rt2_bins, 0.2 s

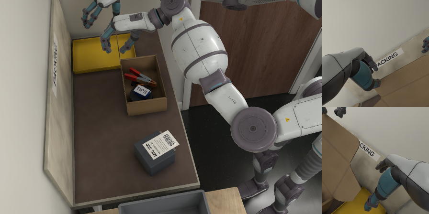R 605 -722 1028, 42 7 -90, 89 16 43, 119, tips 22 -13 152, 30 128 154, 6 125 154. L 632 -432 1146, 43 -11 -89, -87 23 -45, 30, tips 21 -32 153, 30 -83 155, 6 -83 154. Base. Camera 835 374 1888, -25 -55 -80, -91 42 0

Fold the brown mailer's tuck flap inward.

0 128 128 128 128 128 128 0 128 128 128 128 128 128 128 128 128 128 128 128 128 128 128 190 128 128 128 128 128 128 128 128 128 128 128 128
